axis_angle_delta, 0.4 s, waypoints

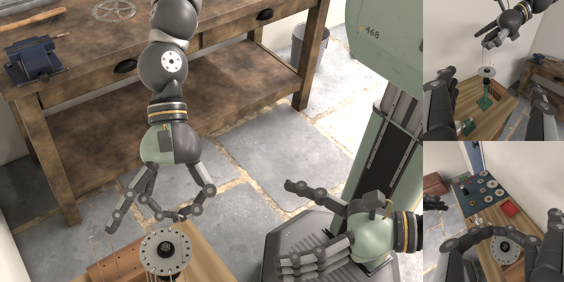R 701 86 1215, 33 68 -65, 89 -45 -1, 0, tips 0 -9 129, 23 95 135, 0 5 131, -23 96 134. L 554 175 1193, 68 -70 -20, -71 -70 3, 126, tips 0 76 145, 23 -74 147, 0 -74 147, -23 -74 147. Base. Camera 867 410 1761, -40 -57 -72, -83 56 1

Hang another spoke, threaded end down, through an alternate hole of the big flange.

right position: -0.1 -0.1 -7.6; rotation: 0.21 -0.22 -0.95 0.5; thumb: 0.0 0.6 -0.4; index: 0.0 0.0 0.0; middle: 0.0 -1.0 -0.6; ring: 0.0 0.0 0.0
left position: 0.0 -0.1 0.0
base: 0.0 0.0 0.0
